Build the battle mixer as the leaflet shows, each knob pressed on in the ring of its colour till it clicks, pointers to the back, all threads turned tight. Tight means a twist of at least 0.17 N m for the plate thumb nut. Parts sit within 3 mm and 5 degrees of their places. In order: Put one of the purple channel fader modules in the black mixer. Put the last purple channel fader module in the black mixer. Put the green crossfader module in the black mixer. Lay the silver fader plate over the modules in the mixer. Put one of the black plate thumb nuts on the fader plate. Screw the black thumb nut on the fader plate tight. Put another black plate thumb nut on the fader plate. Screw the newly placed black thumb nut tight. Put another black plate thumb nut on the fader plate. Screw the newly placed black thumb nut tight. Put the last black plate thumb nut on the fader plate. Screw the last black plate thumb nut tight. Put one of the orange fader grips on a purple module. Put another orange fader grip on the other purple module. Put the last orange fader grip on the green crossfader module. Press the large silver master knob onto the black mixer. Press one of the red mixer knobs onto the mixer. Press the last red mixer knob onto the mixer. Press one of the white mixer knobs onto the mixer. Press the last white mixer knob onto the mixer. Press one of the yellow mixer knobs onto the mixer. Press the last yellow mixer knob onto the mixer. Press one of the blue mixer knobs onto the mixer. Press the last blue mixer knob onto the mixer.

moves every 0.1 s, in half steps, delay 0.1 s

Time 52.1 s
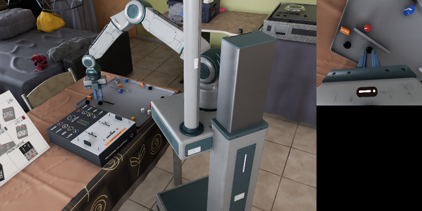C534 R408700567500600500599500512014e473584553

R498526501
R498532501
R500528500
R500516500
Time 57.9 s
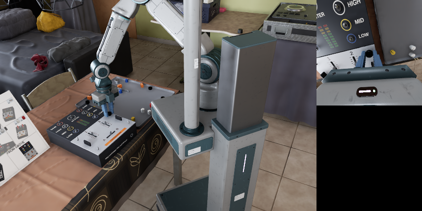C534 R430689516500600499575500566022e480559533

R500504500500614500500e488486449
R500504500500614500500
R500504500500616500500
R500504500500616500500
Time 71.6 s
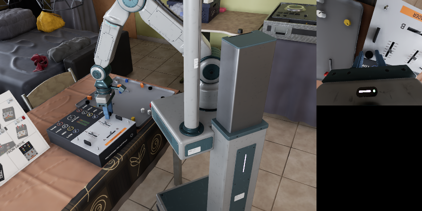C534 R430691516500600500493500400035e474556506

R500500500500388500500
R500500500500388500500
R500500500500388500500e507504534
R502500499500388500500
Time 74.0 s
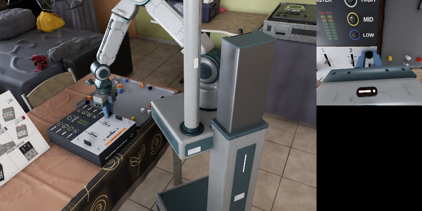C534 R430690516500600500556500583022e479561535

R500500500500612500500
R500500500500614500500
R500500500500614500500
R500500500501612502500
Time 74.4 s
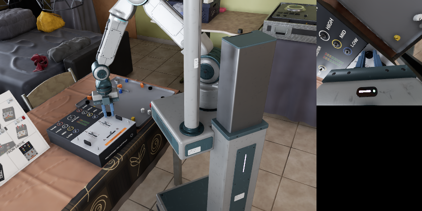C534 R430691516500600499599500511022e477558526

R500500500501612502500e492490449
R500500500500612500500
R500500500500612500500
R500500500500612500500
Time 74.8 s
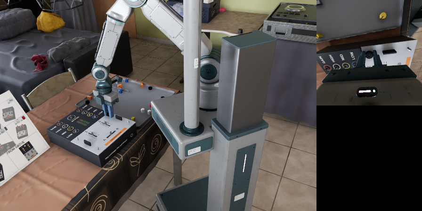C534 R430691516500600500566500425022e475556514

R500500500500612500500
R500500500500612500500
R500500500500614500500
R500500500500614500500
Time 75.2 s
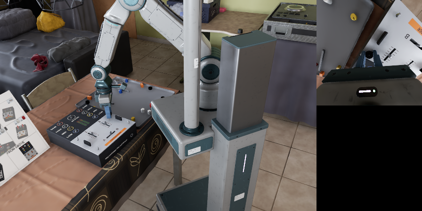C534 R430691516500600500485500401022e473556505

R500498500500612500500e494504452
R500498500501612502500
R500498500501612502500
R500498500500612500500
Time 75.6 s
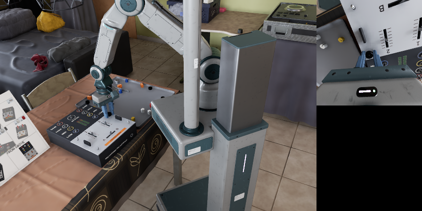C534 R430691516500600500416500446022e472557496

R500498500498612501500
R500498500498612501500
R500498500500612500500
R500498500500614500500e493518446
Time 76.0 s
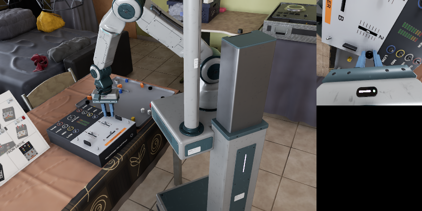C534 R430691516500600500402500518022e471559489

R500498500500614500500
R500498500500612500500
R500498500500612500500
R500498500500612500500
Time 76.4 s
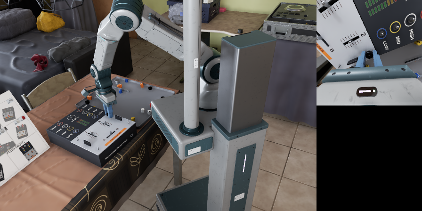C534 R430691516500600500450501587022e469563479

R500498500500612500500
R500498500500614500500e496528453
R500498500500614500500
R500498500500612500500
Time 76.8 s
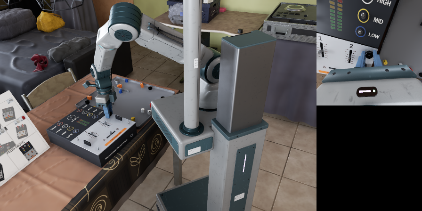C534 R430691516500600500533500594022e468568469

R500498500500586500500
R500498500500542500500
hold
hold
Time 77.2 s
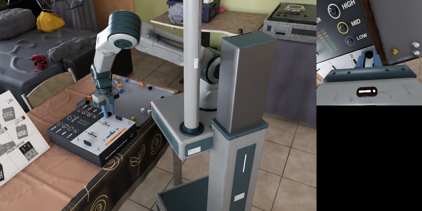C534 R430691516500600500575500566022e467572464

R500498500500500500513
hold
hold
hold
R502502499500490500500
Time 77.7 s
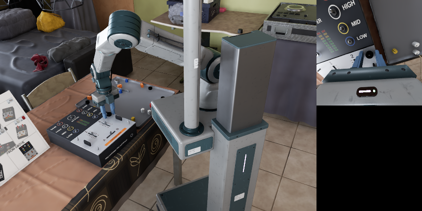C534 R430691516500600500575500566035e467572464

R502500499500450500500e500492511
R500500500500410500500
R501500502500390500500
R501500502500386500500
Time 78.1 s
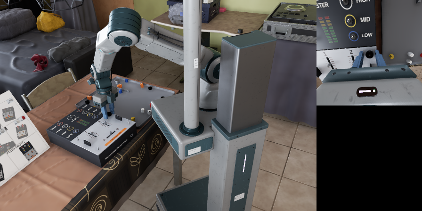C534 R430691516500600500547500588035e468570466

R501498502500386500500
R500500500501386502500e506478537
R500500500501386502500
R500500500502386499500
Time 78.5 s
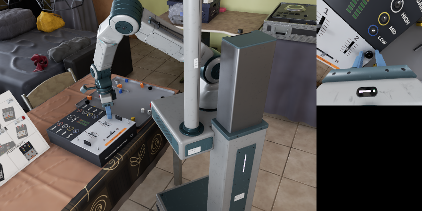C534 R430691516500600500463500593035e469564475

R500500500502386499500
R500500500500386500500
R501500502500386500500
R501500502500386500500
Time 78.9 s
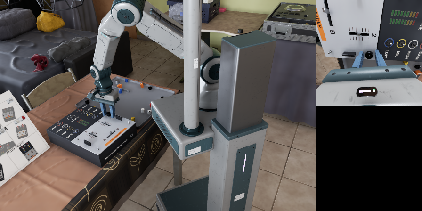C534 R430691516500600500402500521035e471559488

R500500500502386499500
R500500500502386499500
R500500500500388500500
R501500502500388500500
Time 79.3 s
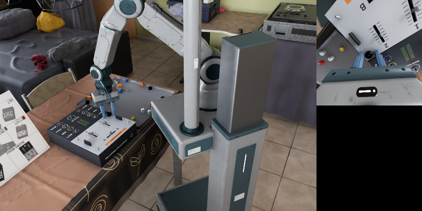C534 R430691516500600501415500447035e472557495

R503500501499386498500
R500500500501386497500
R500500500500386500500e504498533
R500500500500386500500
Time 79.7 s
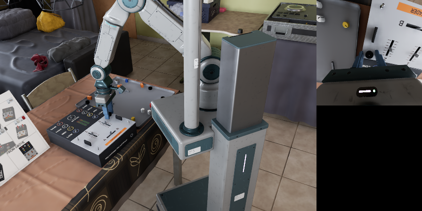C534 R430691516500600500485500401035e473556505

R500500500500388500500
R500500500500388500500
R503500501500386500500
R502500499500386500500
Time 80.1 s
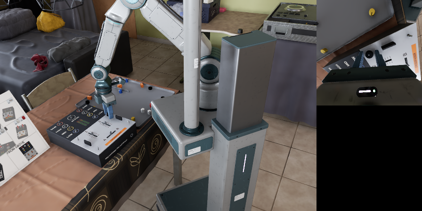C534 R430691516500600500573500432035e475556516

R500500500500386500500
R500500500500386500500
R502500499500388500500
R502500499500388500500
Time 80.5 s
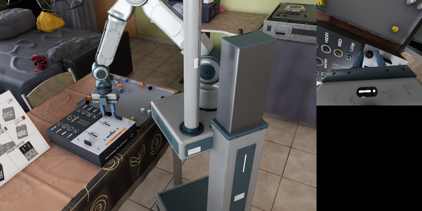C534 R430691516500600499600500502035e477557523

R500500500500386500500
R501500502500386500500e507514539
R501500502500386500500
R502500499500394500500
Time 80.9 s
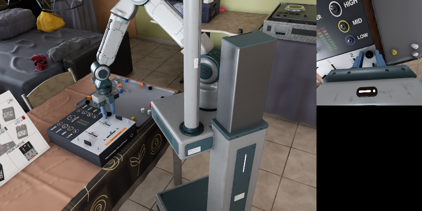C534 R430691516500600499564500577035e478560533

R500500500500436500500
R500500500500478500500
hold
hold
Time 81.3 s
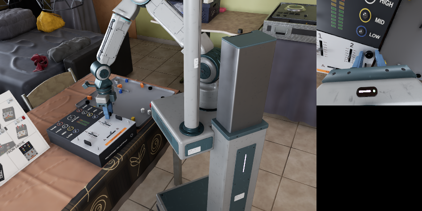C534 R430690516500600500517500598035e479562538

R500500500500502500465
hold
hold
hold
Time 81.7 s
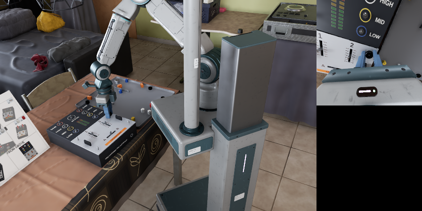C534 R430690516500600500518500598022e479562538

R500500500500508500500
R500500500500548500500
R500500500500590500500
R500500500500610500500
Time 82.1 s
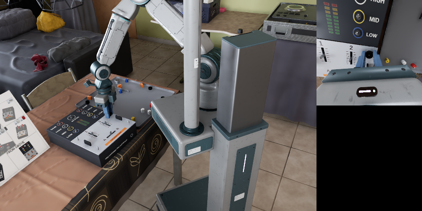C534 R430691516500600500551500586022e479561535

R500500500500614500500
R500500500501614502500
R500500500501614502500e492486449
R500500500500614500500
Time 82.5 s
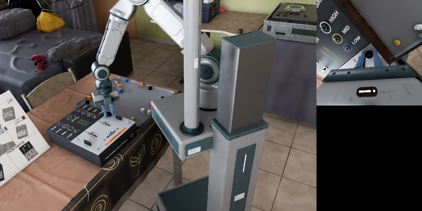C534 R430691516500600500596500527022e477558528

R500500500500614500500
R500500500500614500500
R500500500500614500500
R500500500500614500500
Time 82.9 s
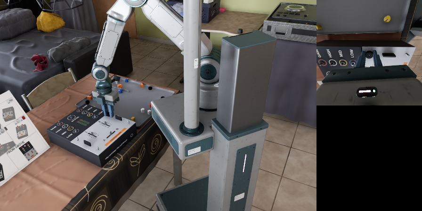C534 R430691516500600500583500444022e476556518

R500500500501614502500
R500500500501614502500e493498451
R500500500501616502500
R500500500500614500500
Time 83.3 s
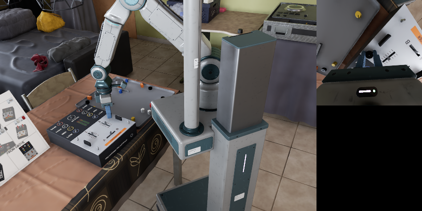C534 R430691516500600500511500401022e474556509

R500500500498614501500
R500498500499614503500
R500498500500614500500
R500498500500614500500
